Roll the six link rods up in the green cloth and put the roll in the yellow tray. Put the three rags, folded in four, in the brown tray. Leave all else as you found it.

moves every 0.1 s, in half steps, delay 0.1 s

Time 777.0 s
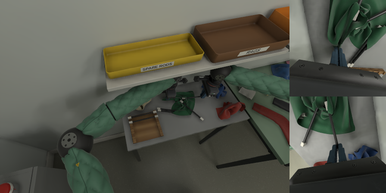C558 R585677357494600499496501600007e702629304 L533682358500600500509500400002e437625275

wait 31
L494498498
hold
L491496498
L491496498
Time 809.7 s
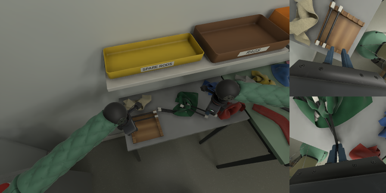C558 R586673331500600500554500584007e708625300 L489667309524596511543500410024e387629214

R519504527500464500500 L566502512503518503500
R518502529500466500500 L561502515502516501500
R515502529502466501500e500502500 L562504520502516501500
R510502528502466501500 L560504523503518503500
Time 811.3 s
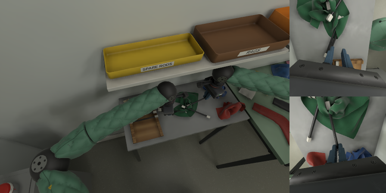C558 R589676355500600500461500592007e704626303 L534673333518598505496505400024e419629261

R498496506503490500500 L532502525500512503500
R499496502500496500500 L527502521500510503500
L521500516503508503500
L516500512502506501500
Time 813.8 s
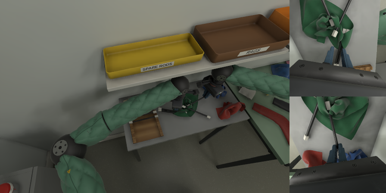C558 R588676357500600500458500591007e703626304 L544675340511599503481505402024e430629271

L529504506501514514500
L528502508501516517500
L528504508501516517500
L527504505501514514500e550484530
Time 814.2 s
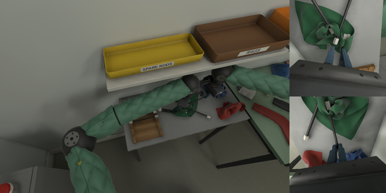C558 R588676357500600500458500591007e703626304 L551677342498600503468502405021e442625279

Re493504508 L523502504502512513500e540488524
L517500504501512511500
L513498503501508508500
L507500501
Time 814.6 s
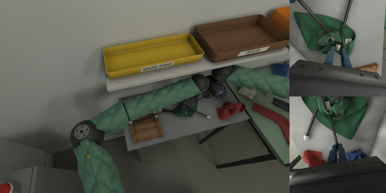C558 R588676356500600500458500591007e703626304 L555678343491600504461500408021e448622282

L503498500502502501500
hold
hold
hold
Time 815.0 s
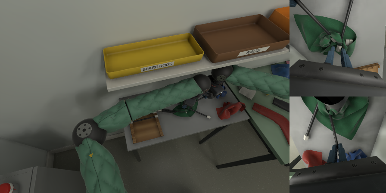C558 R588676356500600500458500591007e703626304 L555678343490599504460500408021e449621283

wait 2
L497500497
L497504497
L497508497
L497510497
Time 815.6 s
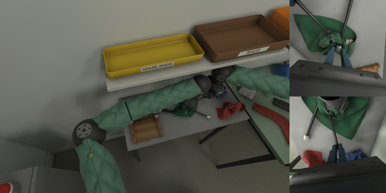C558 R588676357500600500458500591007e703626304 L555679343490599504460500408021e449622283

L497510497
L497508497
L497506497
L497504497
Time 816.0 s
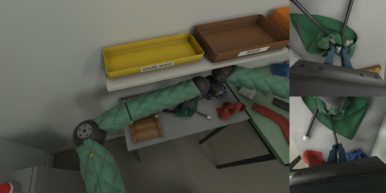C558 R588676357500600500458500591007e703626304 L555681343490599504460500408021e448624282

hold
L500498497
L500496497500500500490
L500496497500500500490
L498496499500500500490
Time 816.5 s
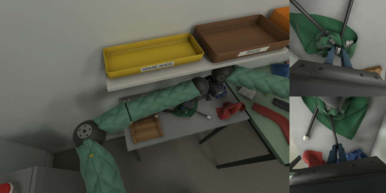C558 R588676357500600500458500591007e703626304 L555682343490599504460500408021e448624282

L498498499500500500490
L498498499500500500492
L500498497501500498492
L500496497501500498492
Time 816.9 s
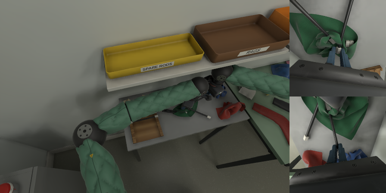C558 R588676357500600500458500591007e703626304 L555682343490599504460500408015e448624282

hold
hold
L498498499
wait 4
L498494499498506499500
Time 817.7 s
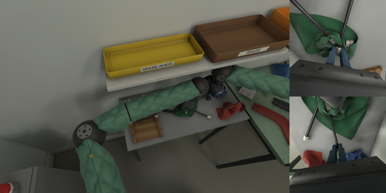C558 R588676357500600500458500591007e703626304 L555682343491599504460500408015e448624282

L498490499498514496500
L498488499495520493500
L498488499494524492500
L498488499494526492500
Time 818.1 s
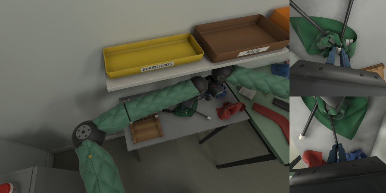C558 R588676356500600500458500591007e703626304 L555681343494600503450499413015e447625282

L498488499497528492500
L498488499497528495500e502506501
L499490502498526496500e503504503
L497492503500524497500e505506504
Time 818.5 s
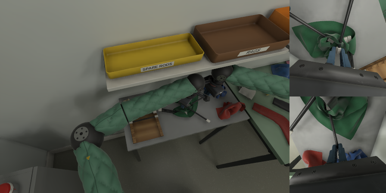C558 R588676356500600500458500591007e703626304 L555679344499600500434499425015e445625281

L497494503498526499500e506504502
L496494505500526500500
L496494507500528500500
L496496507500526500500
